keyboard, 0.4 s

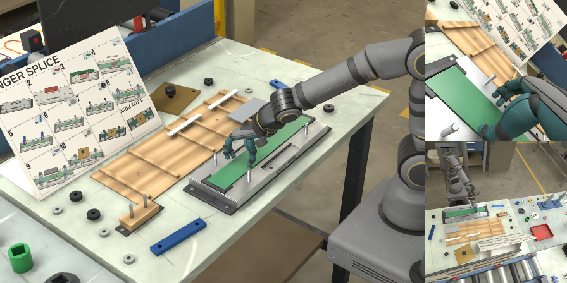R 49 906 1190, -3 100 -4, -78 0 63, 46, tips 12 15 105, 20 76 106, 6 70 105. Base. Camera 953, -1 58 81, 100 2 0

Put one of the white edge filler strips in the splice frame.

> a45 r10 w72 i1 x6 thumb 0 -1 0 index 0 -7 0 middle 0 -12 0
